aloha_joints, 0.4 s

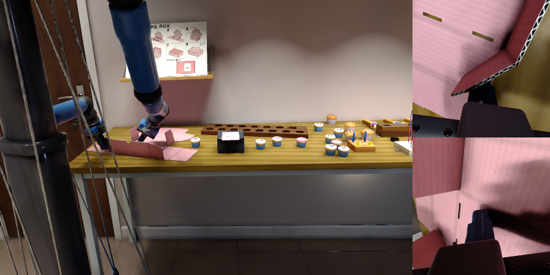R joints -22 27 45 41 -63 -15, 525 105 17, -1 63 -78, 34 -73 -59, 0. L joints 6 -14 105 7 -77 -89, 403 220 29, 27 -10 -96, -96 -15 -25, 0. Torso joints 789. Base. Camera -672 -720 493, 89 34 -31, 35 -94 -4
[0.098, -0.240, 1.834, 0.125, -1.338, -1.547, 0.00, -0.381, 0.464, 0.785, 0.722, -1.096, -0.264, 0.00, 0.789, 0.000, 0.000, 0.000]

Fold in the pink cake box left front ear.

[-0.068, -0.110, 1.755, 0.092, -1.485, -1.244, 0.01, -0.386, 0.487, 0.706, 0.720, -1.050, -0.291, 0.00, 0.788, 0.000, 0.000, 0.000]
